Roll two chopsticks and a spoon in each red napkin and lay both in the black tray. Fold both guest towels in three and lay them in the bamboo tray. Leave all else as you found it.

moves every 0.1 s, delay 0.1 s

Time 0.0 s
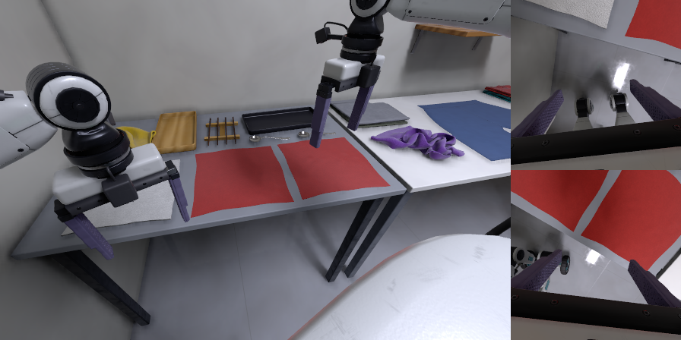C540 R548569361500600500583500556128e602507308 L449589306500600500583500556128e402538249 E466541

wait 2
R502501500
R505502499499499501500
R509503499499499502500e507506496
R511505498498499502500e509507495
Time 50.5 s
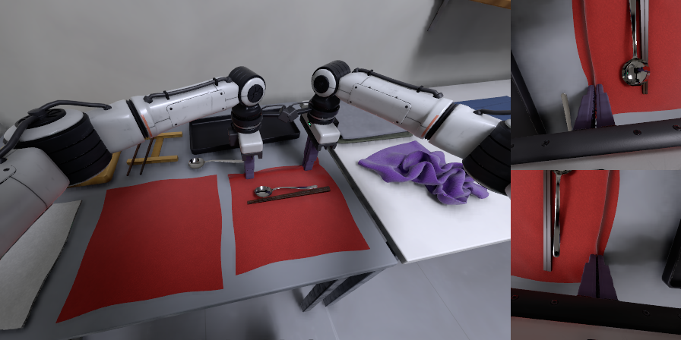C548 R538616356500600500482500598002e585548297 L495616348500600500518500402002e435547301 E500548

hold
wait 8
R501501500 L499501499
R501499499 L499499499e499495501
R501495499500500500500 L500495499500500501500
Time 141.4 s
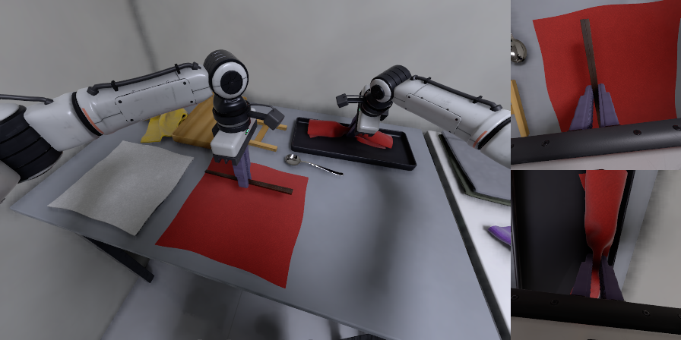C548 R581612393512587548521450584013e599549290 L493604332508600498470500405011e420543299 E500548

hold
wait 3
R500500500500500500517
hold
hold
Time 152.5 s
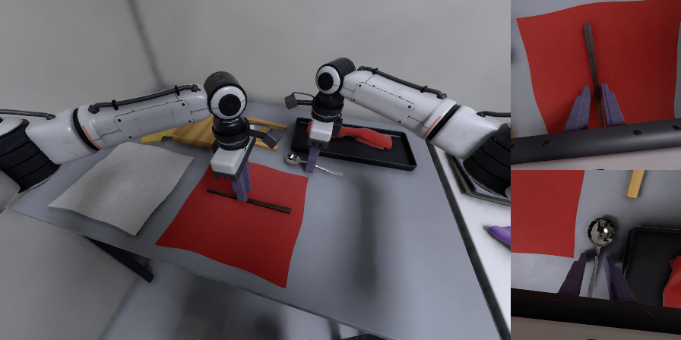C548 R541615357500600500532500595035e585548297 L492608328508600498471501404022e418547298 E500548

L482489518
L476494523500500502500
L473497528501500502500
L471498530501500503500e495492499
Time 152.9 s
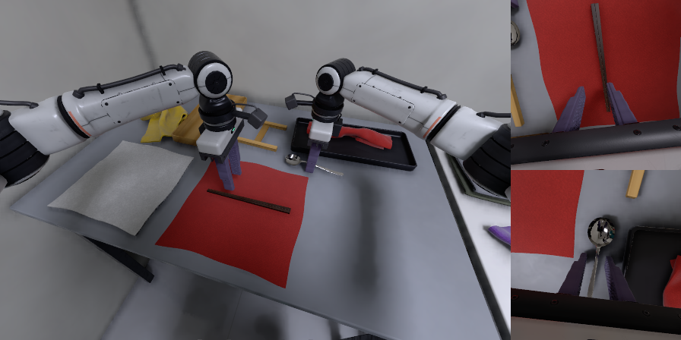C548 R541615357500600500532500595035e585549297 L483605336506600498471500404042e416544298 E500548

L470499530501500503500e497491500
L471499529501500502500
L472498529501500502500
L474498527501500503500
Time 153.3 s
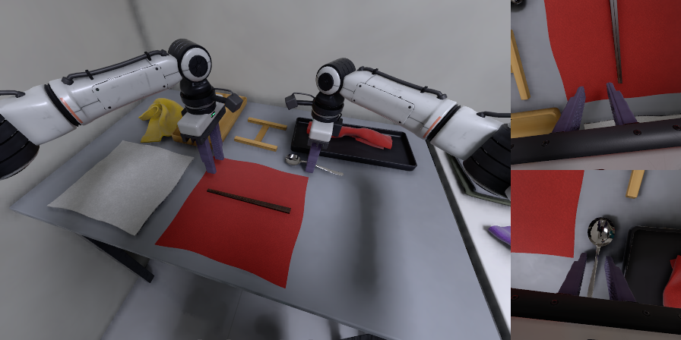C548 R541615357500600500532500595035e585548297 L470604349503600499471500404042e414541298 E500548

L478499523
L484499516
L490499510501500501500
L496500505
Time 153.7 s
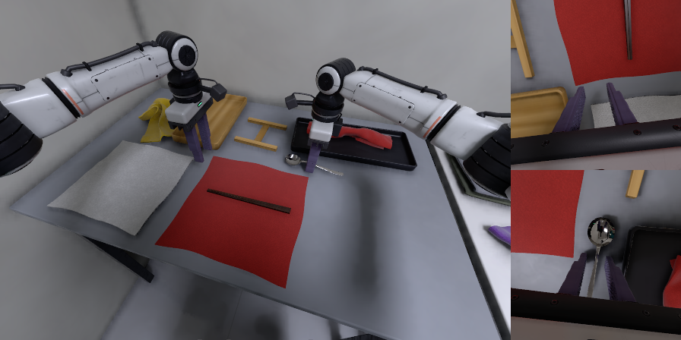C548 R541615357500600500532499595035e586548297 L461604358501600499471499404042e416540299 E500548

L499500502
hold
hold
R500500500499500500495
hold
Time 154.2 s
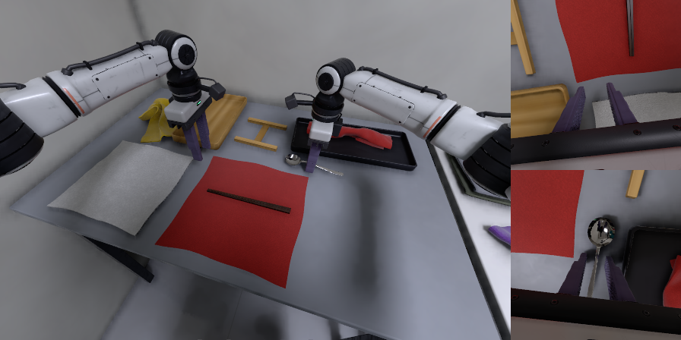C548 R541615357500600500532500595035e585548297 L461604359500600500470500404042e416540299 E500548

R499500500500500500495
R500500500501500500495
hold
R500501500500501500495
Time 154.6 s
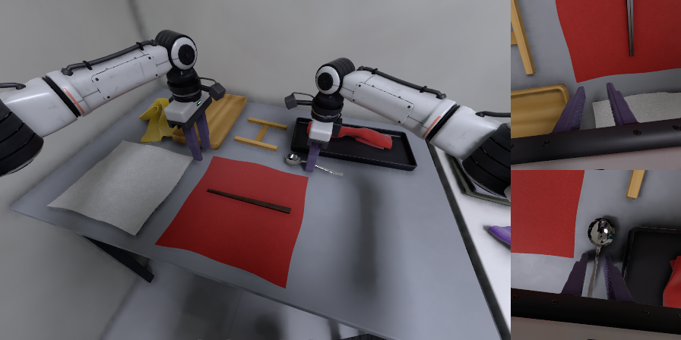C548 R541615357500600500532500595030e585548297 L461604359500600500471500404042e416540299 E500548

hold
R500500500500500500495
hold
R500500500500500500495
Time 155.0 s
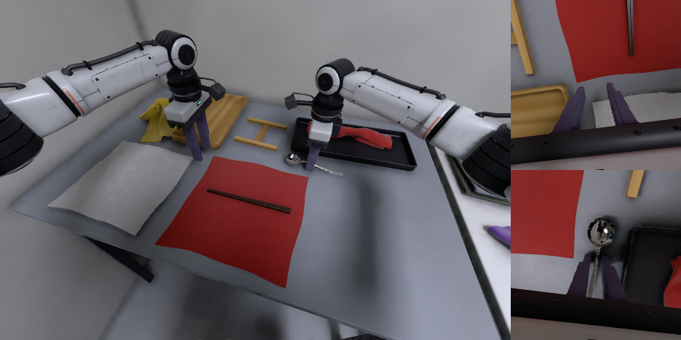C548 R541616357500600500532500595020e585549297 L461604359500600500471500404042e416540299 E500548

R500500500
R500500500500500500495
hold
R500500500500500500497
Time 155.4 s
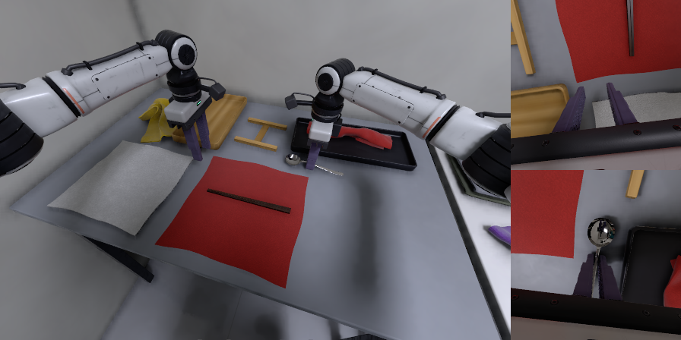C548 R541616357500600500532500595010e585549297 L461604359500600500471500404042e416540299 E500548

hold
R500500500500500500497
hold
hold
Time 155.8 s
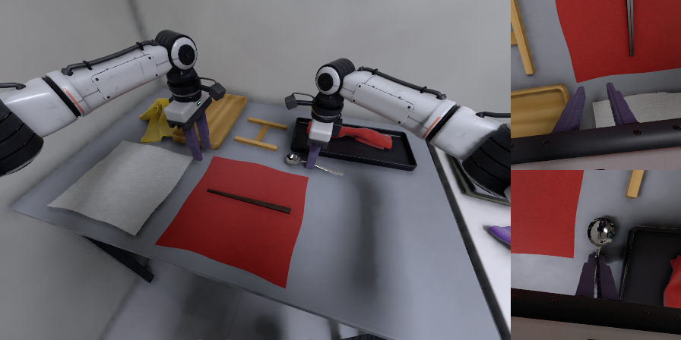C548 R541616357500600500532500595005e585549297 L461604359500600500471500404042e416540299 E500548

R500500500500500500504
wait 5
R500498500
R500495500
R499490499
R498486499
R496483498
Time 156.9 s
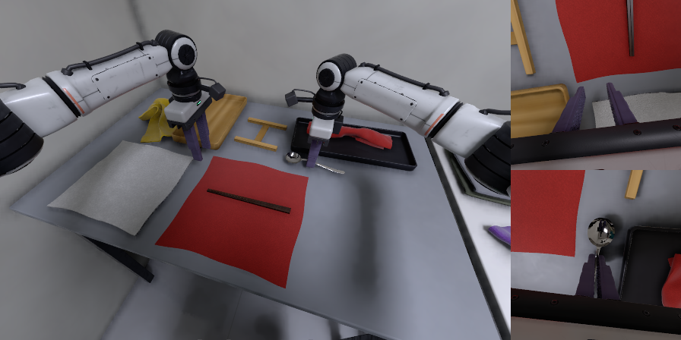C548 R540612357500600500532500595005e586547297 L461604359500600500471500404042e416540299 E500548

R492483496
R486487493
R480492489e494494503
R473496486499499500500
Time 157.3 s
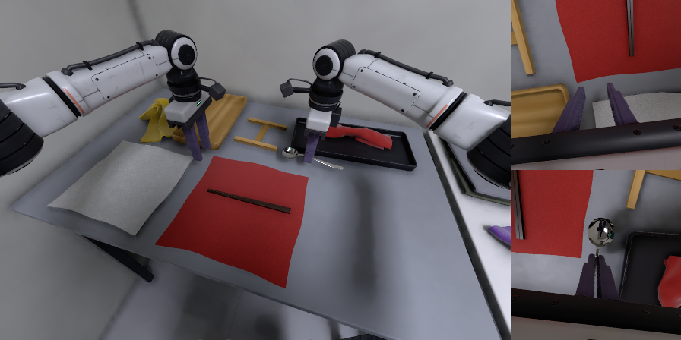C548 R534606354501600500532500595005e584545298 L461604359500600500471500404042e416540299 E500548

R469499484
R467501483
R467500483
R467500482
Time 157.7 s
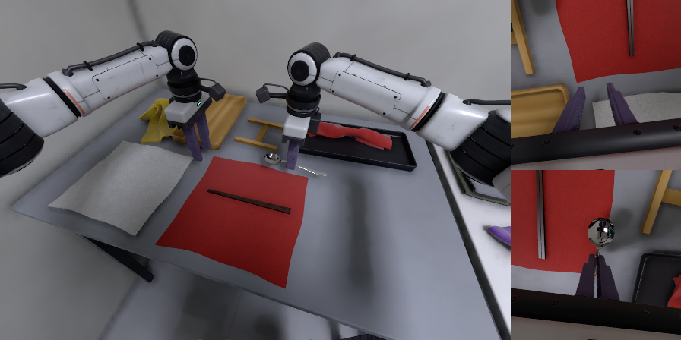C548 R522606347501600500531500595005e580545299 L461604359500600500471500404042e416540299 E500548

R467501482
R467501482500499501500
R467501483
R468501483e480500503
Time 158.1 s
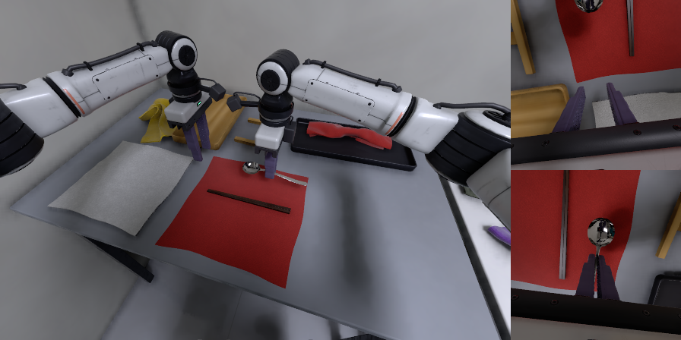C548 R506606339500600500531500595005e570547301 L461604359500600500471500404042e416540299 E500548

R470502484e480497503
R475504487e482500502
R481507491
R488510494
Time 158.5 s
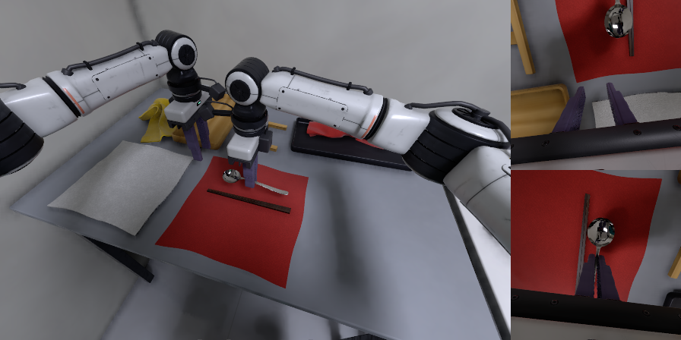C548 R495608333500600500531500595005e562547301 L461604359500600500471500404042e416540299 E500548

R493512496
R495512498
R496510499
R497507499
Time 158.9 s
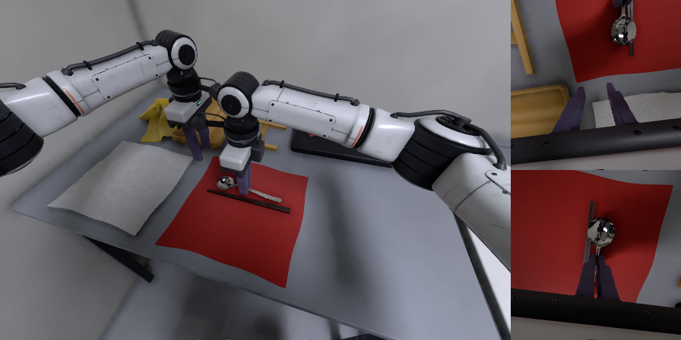C548 R492613332500600500531500595005e560550301 L461604359500600500471500404042e416540299 E500548

R498504499
R499502500
hold
hold
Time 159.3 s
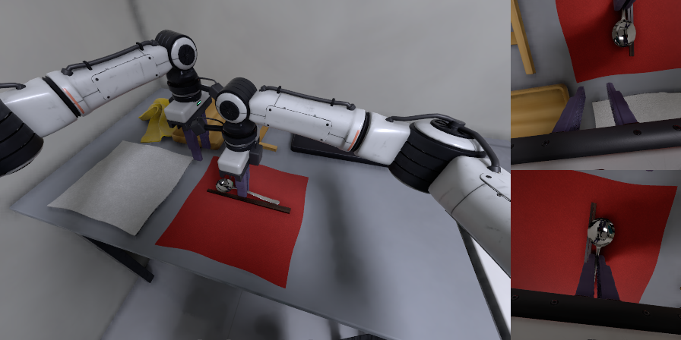C548 R491614332500600500531500595005e560550301 L461604359500600500471500404042e416540299 E500548

hold
R500500500500500499513
hold
hold
hold
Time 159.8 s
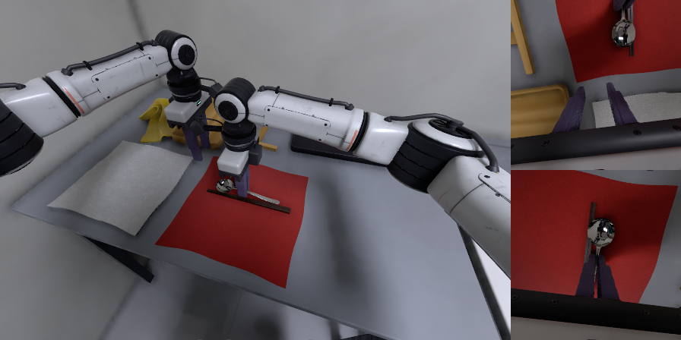C548 R491614332501600500531500595016e559550301 L461604359500600500471500404042e416540299 E500548

hold
hold
hold
hold
hold
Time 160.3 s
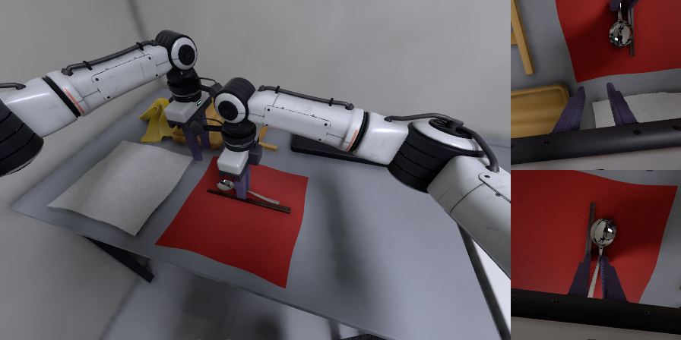C548 R491614332501600500531500595018e559550301 L461604359500600500471500404042e416540299 E500548

hold
R501499500
R501497500
R500493500
R500488500
R504485501
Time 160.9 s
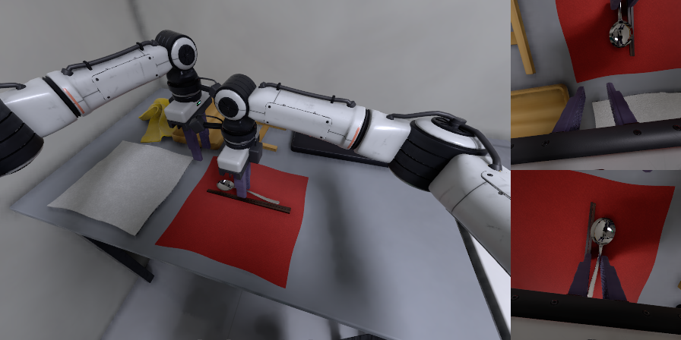C548 R491611331500600500531500595018e560549301 L461604359500600500471500404042e416540299 E500548

R510486504 L502501500
R518490508500500500523 L505502500
R527496511 L510504500
R534502513500499500500 L516506499
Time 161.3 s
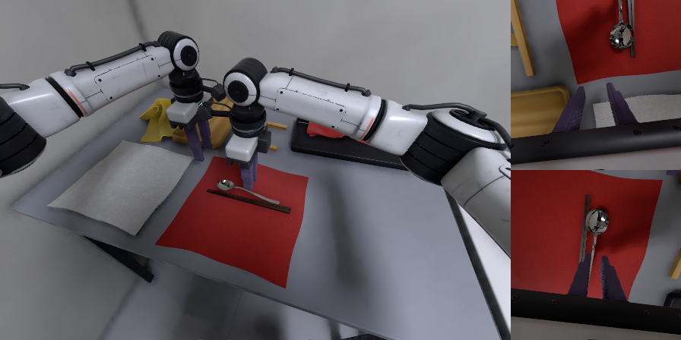C548 R497607334500600500531500595018e563547301 L463604359500600500471500404042e417540299 E500548

R538505515 L521509499
R538506516 L523510499
R537507515 L523510499
R532507512e521499495 L519510500
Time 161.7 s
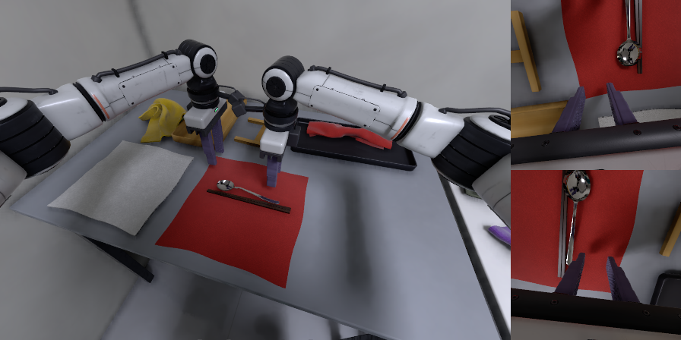C548 R516609341500600500530500595041e577548299 L473609358500600499471499404042e425543301 E500548

R523508509 L515511500
R514509506 L509511500
R507510503 L504510500
R502510501500500500500 L501509500
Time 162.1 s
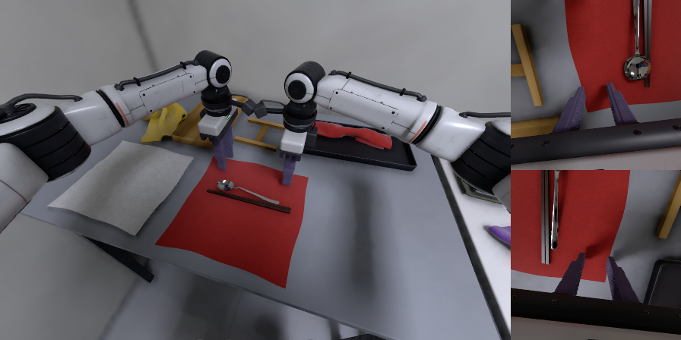C548 R523613344500600500530500595041e581548298 L477613358500600500471500404042e429544301 E500548

R501509500 L500509500
R500507500 L500507500
R500504501 L500504500
R500502500 L500502500
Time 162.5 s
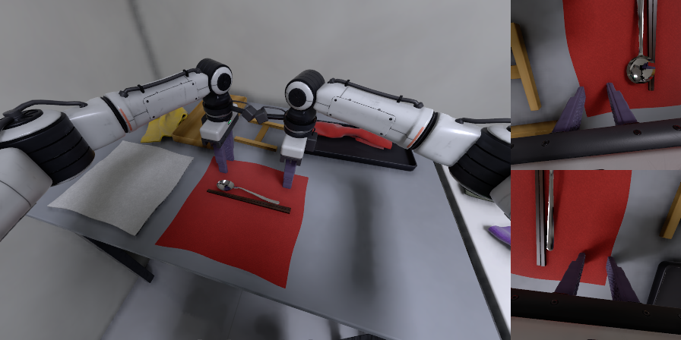C548 R523616344500600500530500595041e582550298 L478616358500600500471500404042e429546301 E500548

R500502500 L500502500
hold
hold
R500502500500500500496 L500502500500500500496
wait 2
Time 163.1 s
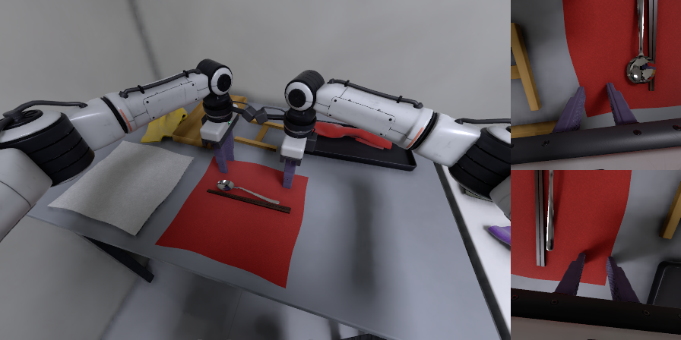C548 R523616344500600500530500595038e582550298 L478616359500600500471500404042e429547301 E500548

hold
hold
hold
R500502500500500500495 L500502500500500500495
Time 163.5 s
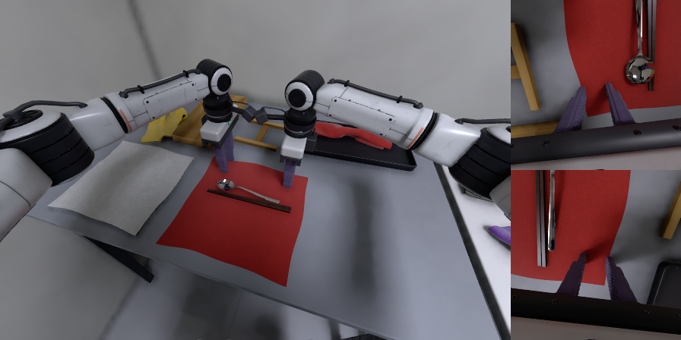C548 R523616344500600500530500595038e582550298 L478616359500600500471500404038e429547301 E500548

hold
hold
hold
R500502500499500500496 L500502500500500500496
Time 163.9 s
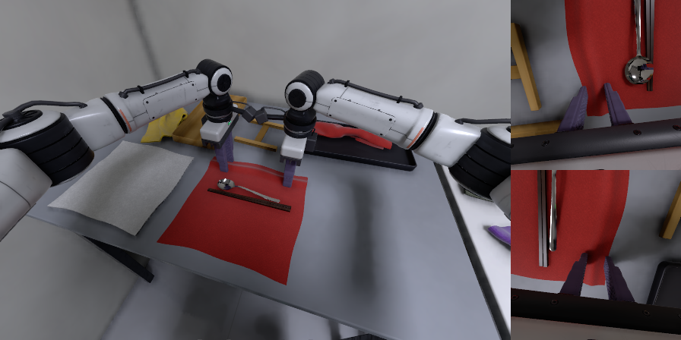C548 R523616344500600500530499595033e582550298 L478616359500600500471500404033e429547301 E500548

hold
hold
hold
hold
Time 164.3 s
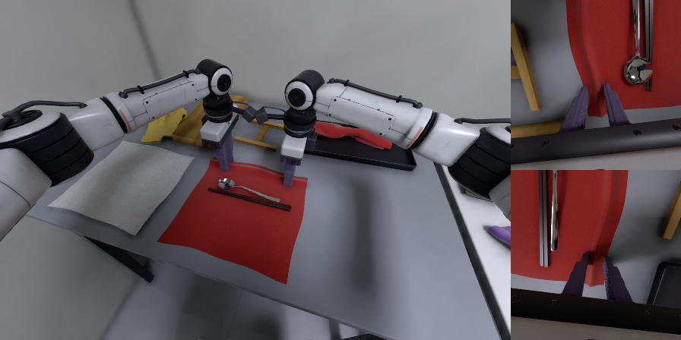C548 R523616344500600500530500595029e582550298 L478616358500600500471501404029e429547301 E500548

hold
hold
hold
hold
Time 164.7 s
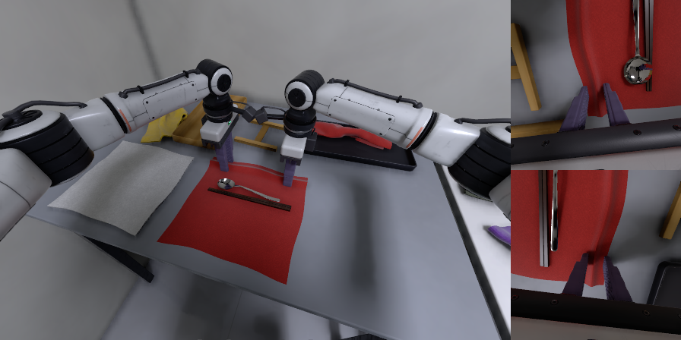C548 R523616344500600500530500595029e582550298 L478616358500600500471501404029e429547301 E500548

hold
hold
hold
hold
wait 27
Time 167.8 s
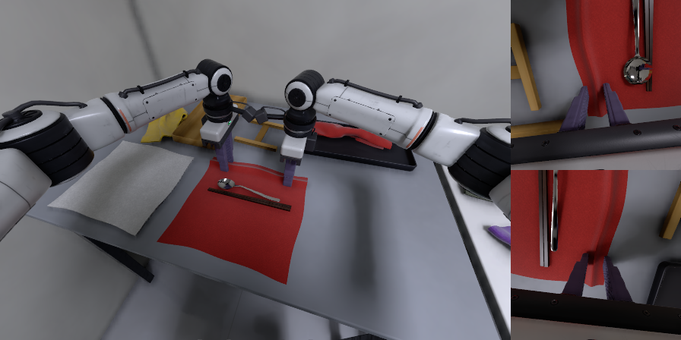C548 R523616344500600500530500595029e582550298 L478616358500600500471501404029e429547301 E500548

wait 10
R500502500500500500495 L500502500499500500495
hold
L500502500500500500500
hold
hold
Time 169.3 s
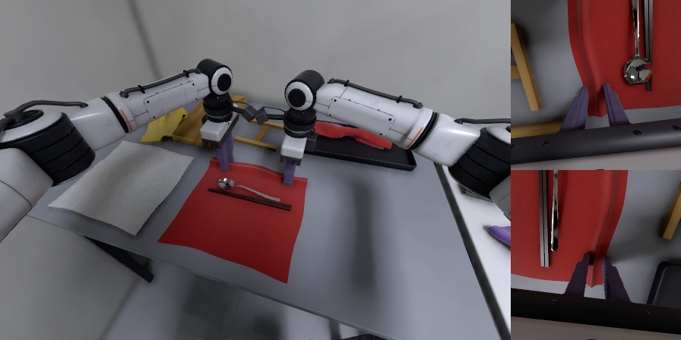C548 R523616344500600500530500595024e582550298 L478616359500600500470500404024e429547301 E500548

hold
R500502500500500500496 L500502500500500500496
hold
hold
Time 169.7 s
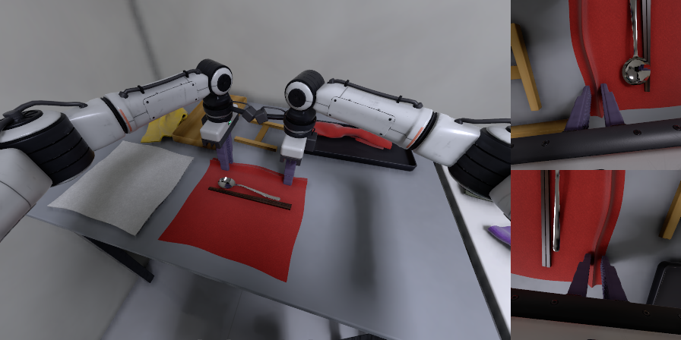C548 R523616345500600500530500596020e582550298 L478616359500600500470500404020e429547301 E500548

hold
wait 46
R500503499499500500495 L500502500500500500495
hold
hold
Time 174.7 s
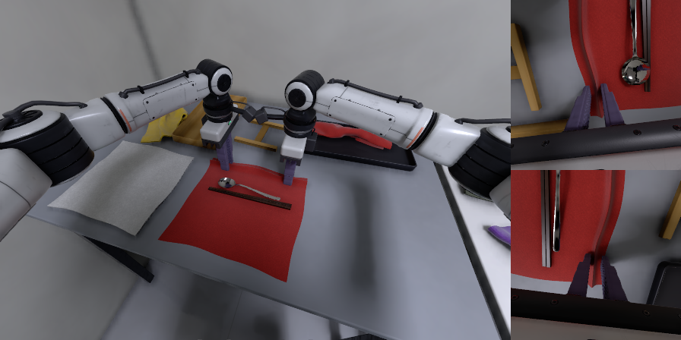C548 R523616345500600500530500595020e582550298 L478616359500600501470501404020e429547301 E500548

hold
hold
hold
R500503500500500500494 L499503500499500500494
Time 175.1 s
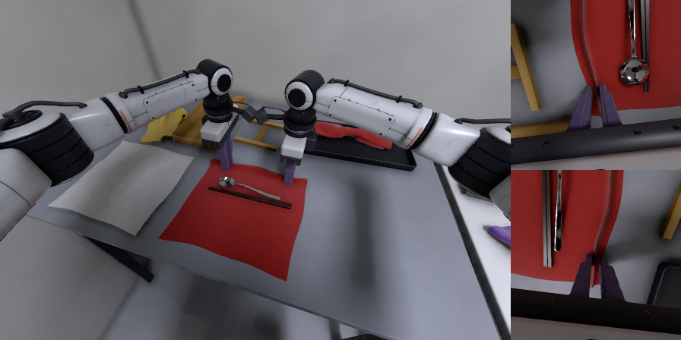C548 R523616345500600500530500595015e582550298 L478616359500600501470501404015e429547301 E500548

hold
R500503499500500500497 L500503500500500500497
hold
R501503500499500500497 L499503500500500500497
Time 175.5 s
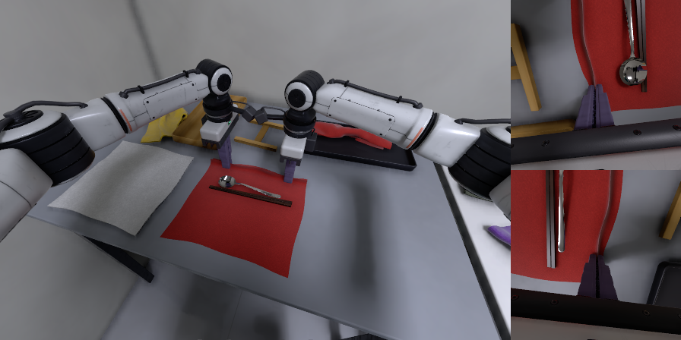C548 R523616345500600501530499596002e582551298 L478616359500600500470500404002e429547301 E500548

hold
hold
R500503500500500500504 L500503500499500501504
hold
